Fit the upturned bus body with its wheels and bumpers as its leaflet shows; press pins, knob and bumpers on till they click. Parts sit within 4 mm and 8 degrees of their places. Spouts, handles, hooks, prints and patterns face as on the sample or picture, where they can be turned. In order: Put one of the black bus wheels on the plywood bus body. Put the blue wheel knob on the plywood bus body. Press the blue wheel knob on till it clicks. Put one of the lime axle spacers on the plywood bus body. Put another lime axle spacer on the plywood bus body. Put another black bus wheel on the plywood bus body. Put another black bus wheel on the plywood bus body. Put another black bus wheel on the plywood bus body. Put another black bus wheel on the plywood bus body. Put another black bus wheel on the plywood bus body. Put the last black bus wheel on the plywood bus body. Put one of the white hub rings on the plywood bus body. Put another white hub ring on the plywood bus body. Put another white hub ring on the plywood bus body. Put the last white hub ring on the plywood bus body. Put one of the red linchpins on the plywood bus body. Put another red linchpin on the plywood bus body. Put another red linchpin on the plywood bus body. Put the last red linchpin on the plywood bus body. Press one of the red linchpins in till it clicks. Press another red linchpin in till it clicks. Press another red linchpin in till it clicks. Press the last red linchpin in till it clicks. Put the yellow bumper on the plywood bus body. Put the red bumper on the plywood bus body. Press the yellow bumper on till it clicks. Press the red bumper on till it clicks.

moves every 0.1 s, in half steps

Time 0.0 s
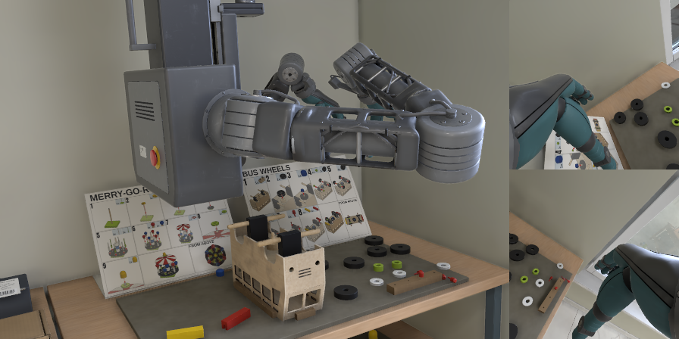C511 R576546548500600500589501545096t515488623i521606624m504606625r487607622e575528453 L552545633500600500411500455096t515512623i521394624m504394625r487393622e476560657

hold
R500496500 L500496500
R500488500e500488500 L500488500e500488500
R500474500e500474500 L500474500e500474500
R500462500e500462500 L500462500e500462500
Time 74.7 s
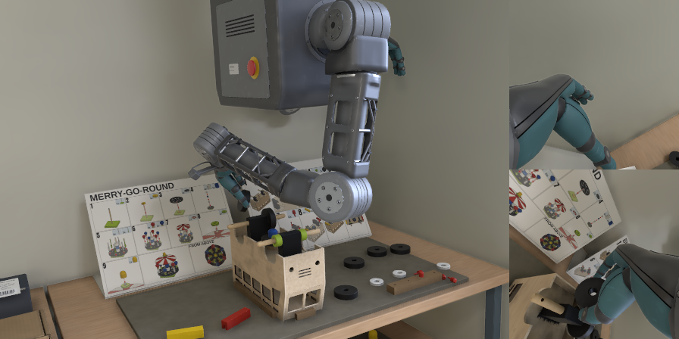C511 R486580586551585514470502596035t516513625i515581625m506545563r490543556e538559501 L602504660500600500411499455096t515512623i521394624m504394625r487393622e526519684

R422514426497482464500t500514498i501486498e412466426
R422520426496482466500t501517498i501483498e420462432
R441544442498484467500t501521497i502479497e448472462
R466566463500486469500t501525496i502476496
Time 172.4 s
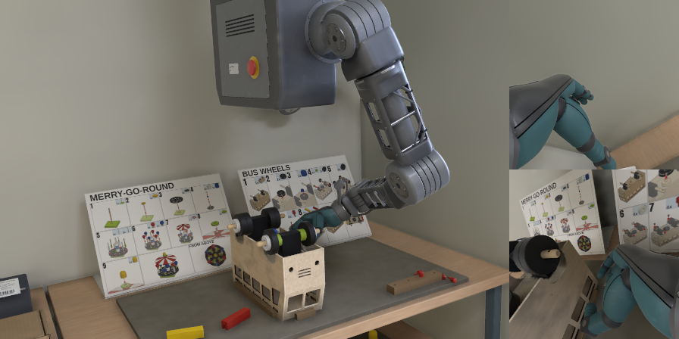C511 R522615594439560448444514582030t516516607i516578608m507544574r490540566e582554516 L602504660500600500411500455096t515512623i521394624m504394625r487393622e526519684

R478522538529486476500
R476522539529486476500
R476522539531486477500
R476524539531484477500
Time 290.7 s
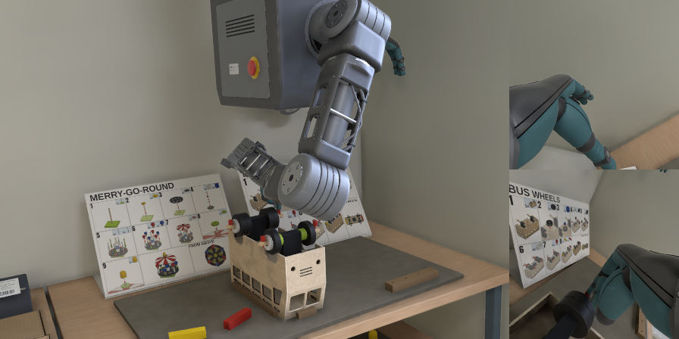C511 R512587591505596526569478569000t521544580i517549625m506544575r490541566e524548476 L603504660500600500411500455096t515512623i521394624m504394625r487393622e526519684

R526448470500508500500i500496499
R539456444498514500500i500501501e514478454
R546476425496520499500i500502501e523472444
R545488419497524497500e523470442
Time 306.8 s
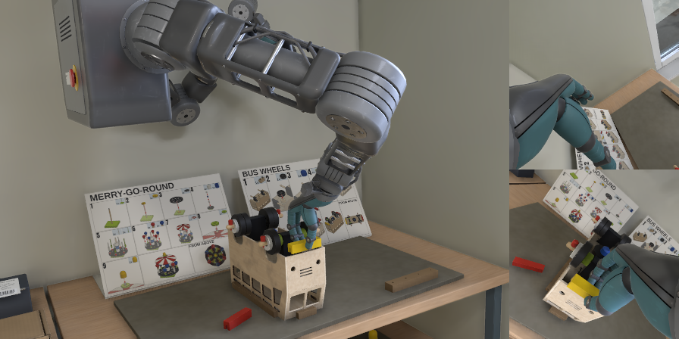C511 R523594534499600504447496585014t515532624i523562625m507561625r490542556e538507433 L521504618500600500411500455096t515512623i521394624m504394625r487393622e444519642

hold
R498502500
R500506500501500502500
R500510500
R500512500
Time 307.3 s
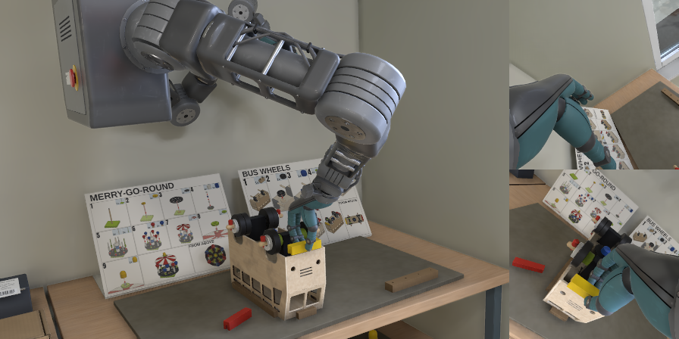C511 R523595534498600505447495585014t515532624i523562625m507561625r490542556e537508433 L521504618500600500411500455096t515512623i521394624m504394625r487393622e444519642

R500512500
R498512500
R498510500
R500510500
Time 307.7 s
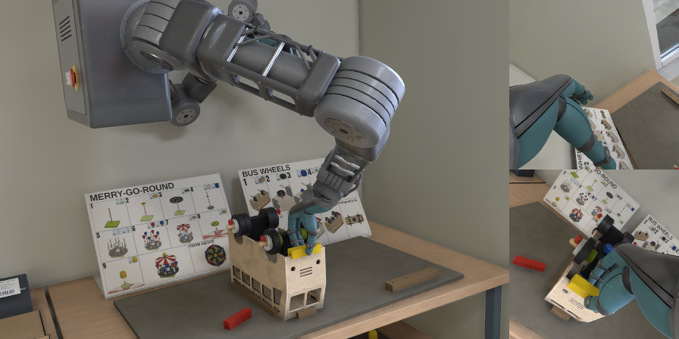C511 R523597534498600505447495585014t515532624i523562625m507561625r490542556e537509433 L521504618500600500411500455096t515512623i521394624m504394625r487393622e444519642

R500510500
R500510500
R500510500
hold
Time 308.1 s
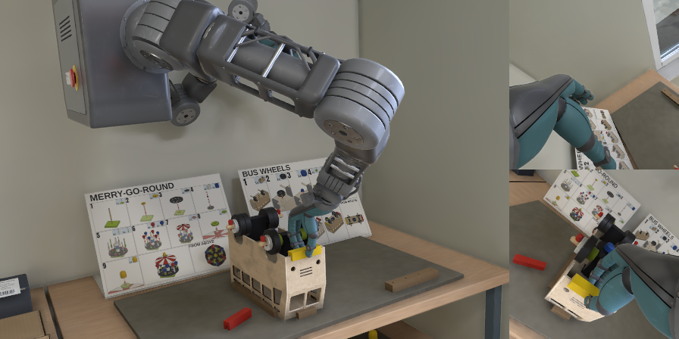C511 R523599534498600505447495585013t515533624i523562625m507560625r490542556e537510434 L521504618500600500411500455096t515512623i521394624m504394625r487393622e444519642

R500498500
R500498500
hold
hold
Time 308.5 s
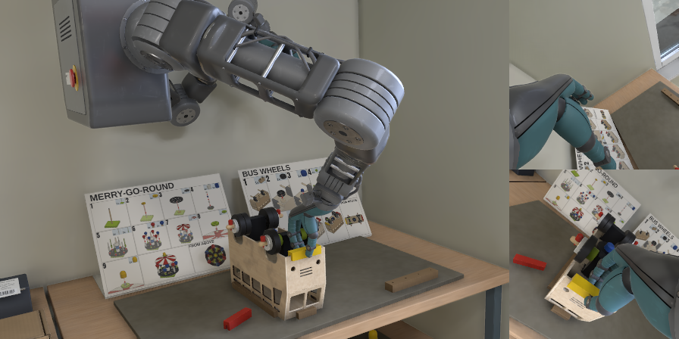C511 R523598534498600505447495585014t515532624i523562625m507561625r490542556e537510434 L521504618500600500411500455096t515512623i521394624m504394625r487393622e444519642

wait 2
Rt500506499i500498500m499496499
Rt500501500i500499500m500499500
Rt500498500i500502500m500502500
Rt500497500i500504500m500504500
Rt500495500i500506500m500507500r500499502
Rt500495500m500506500r500499505
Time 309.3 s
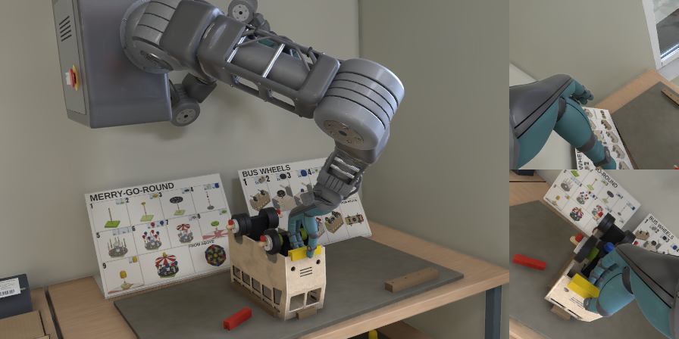C511 R523598534498600505447495585021t515529624i524565625m507564625r490542556e537510434 L521504618500600500411500455096t515512623i521394624m504394625r487393622e444519642

Ri500502500m500505500r500498507
Ri500501500r500498506
Rm499503500r500499505
Rm499504500r500500504
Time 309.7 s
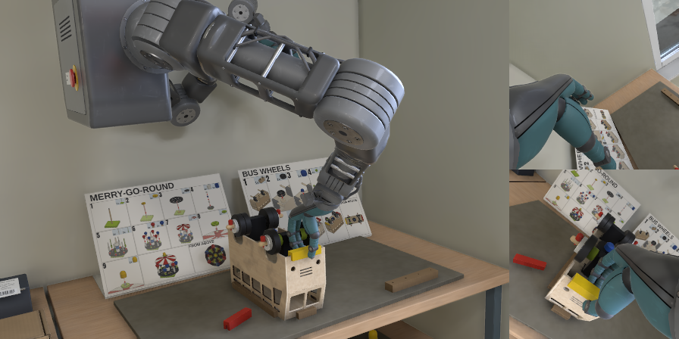C511 R523598534498600505447495585027t515525624i524568625m507567625r490540563e537510434 L521504618500600500411500455096t515512623i521394624m504394625r487393622e444519642

hold
hold
hold
R500474502t500498500i500502500m500506501
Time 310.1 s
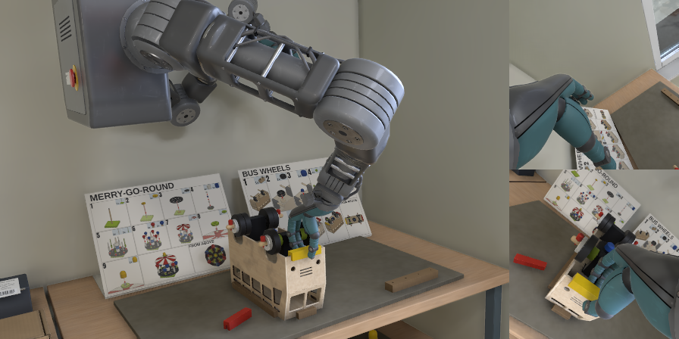C511 R523598534498600505447495585028t515525624i524568625m506568625r490540566e537510434 L521504618500600500411500455096t515512623i521394624m504394625r487393622e444519642

R494446500500498500500
R473426499500496498500m500503500
R445424498501492494500m500498500
R417438504504490493500
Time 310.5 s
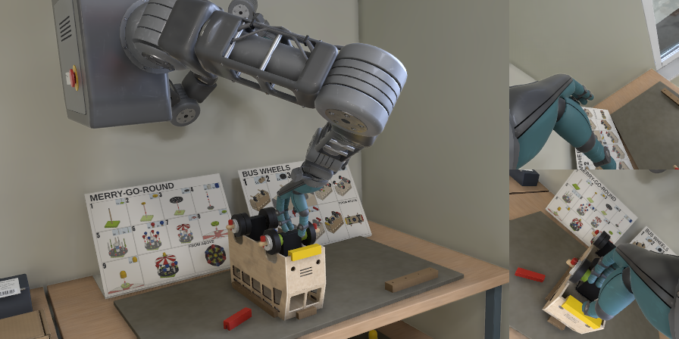C511 R516584534501600506443495582032t515524624i524570625m506572625r490540566e537505430 L521504618500600500411500455096t515512623i521394624m504394625r487393622e444519642

R400460503504488493500
R392484503504486493500
R392502503504486493500e499528518
R406534503506486493500e496540526
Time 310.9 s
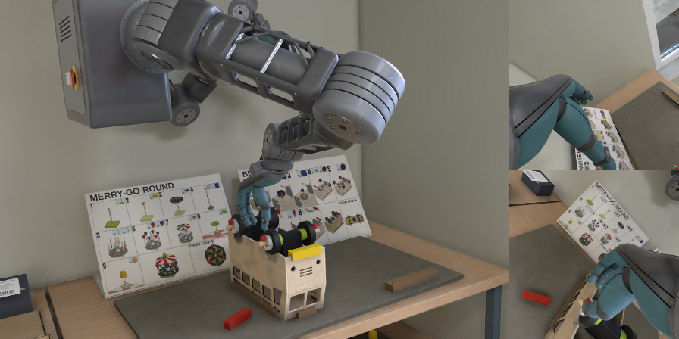C511 R495581535506599509436496577032t515524624i524570625m506570625r490540566e537507431 L521504618500600500411499455096t515512623i521394624m504394625r487393622e444519642

R425566502506484493500
R452592500506484491500
R473604501504484491500
R488610499504486491500
